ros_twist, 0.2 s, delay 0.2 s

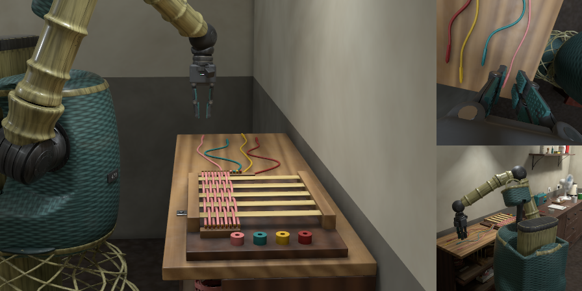R 387 256 95, 2 -8 -100, -95 -31 1, 22. Base. Camera 925 -1334 432, -28 92 -26, 96 29 0

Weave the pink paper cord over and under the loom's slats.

twist: {linear: {x: -0.001, y: -0.003, z: -0.003}, angular: {x: 0.00, y: 0.00, z: -0.04}}
gripper: {position: 0.022}
cmd_vel: {linear: {x: 0.000, y: 0.000}, angular: {z: 0.00}}
